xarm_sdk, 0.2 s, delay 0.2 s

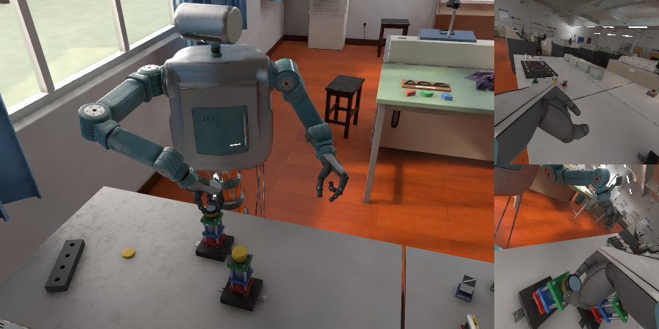R 443 -27 975, 1 -1 -100, -8 100 -1, 17, tips 15 25 124, 15 68 125, 7 45 62. L 454 331 1019, 64 -46 -62, -58 -82 0, 11, tips 15 -28 124, 15 -66 125, 6 -44 74. Base. Camera 1403 99 1770, -84 -1 -55, 2 100 -4
right.set_servo_cartesian([442.8, -27.4, 974.6, -179.7, 0.3, -175.6])
right.set_gripper_position(151)
right.move_thumb(14.6, 24.7, 124.1)
right.move_index(14.7, 68.4, 124.9)
right.move_middle(6.6, 45.0, 62.3)
left.set_servo_cartesian([453.6, 331.3, 1019.1, 179.9, -52.0, -35.2])
left.set_gripper_position(102)
left.move_thumb(15.4, -28.4, 123.8)
left.move_index(14.8, -66.2, 125.0)
left.move_middle(6.2, -43.6, 73.9)
base.move(0.0, 0.0, 0.0)

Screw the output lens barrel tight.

right.set_servo_cartesian([442.1, -28.1, 973.6, -179.8, -0.1, -206.3])
right.set_gripper_position(14)
right.move_thumb(16.1, 42.4, 119.3)
right.move_index(17.3, 51.0, 120.0)
right.move_middle(6.6, 45.0, 62.1)
left.set_servo_cartesian([453.8, 331.6, 1019.3, 180.0, -52.0, -35.2])
left.set_gripper_position(105)
left.move_thumb(15.2, -28.3, 123.8)
left.move_index(14.6, -65.8, 124.9)
left.move_middle(6.6, -43.7, 73.6)
base.move(0.1, 0.1, 0.0)
